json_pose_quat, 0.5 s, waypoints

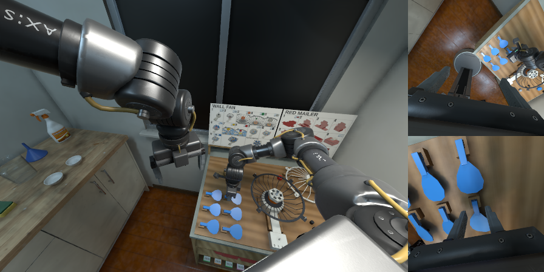R 432 -304 908, 0 0 -100, 84 -54 0, 40. L 382 -61 1302, 0 0 -100, 0 -100 0, 110. Base. Head -22 39. Camera 130 -32 1636, 72 -29 -63, -37 -93 0
{"right": {"position": [0.432, -0.304, 0.908], "rotation": [0.000, 0.876, 0.482, 0.000], "gripper": 0.040}, "left": {"position": [0.382, -0.061, 1.302], "rotation": [0.000, -1.000, 0.000, 0.000], "gripper": 0.110}, "base": [0.000, 0.000, 0.000], "head": [-0.381, 0.680]}

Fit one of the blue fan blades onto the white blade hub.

{"right": {"position": [0.433, -0.304, 0.888], "rotation": [0.001, 0.876, 0.482, 0.001], "gripper": 0.022}}
